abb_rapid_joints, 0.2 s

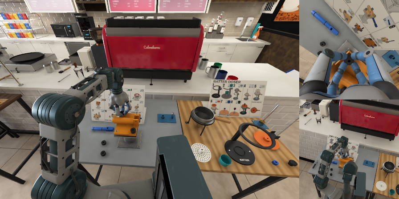R joints 27 87 22 80 1 78 77, 35 -455 195, 0 1 -100, -98 22 0, 21, tips 0 -21 155, 21 0 156, 0 20 156, -20 0 156. Torso joints 561. Base. Head -98 39. Camera -72 79 723, -10 -77 -64, -99 13 0
MoveAbsJ [27.4,86.7,21.8,80.5,1.4,78.3,77.2], vmax, fine, tool0;
g_MoveTo 21.4;
Set_thumb [0.0,-20.7,155.4];
Set_index [20.7,0.0,155.8];
Set_middle [0.0,19.7,155.8];
Set_ring [-19.7,0.0,156.1];
Set_torso [560.6];
Set_base [0.0,0.0,0.0];
Set_head [-97.6,39.5];

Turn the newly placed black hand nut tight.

MoveAbsJ [27.6,86.7,21.6,80.3,-0.1,78.2,104.4], vmax, fine, tool0;
g_MoveTo 5.9;
Set_thumb [0.0,3.6,140.3];
Set_index [-15.6,0.0,129.4];
Set_middle [0.0,-15.0,130.0];
Set_ring [16.4,-1.0,130.1];
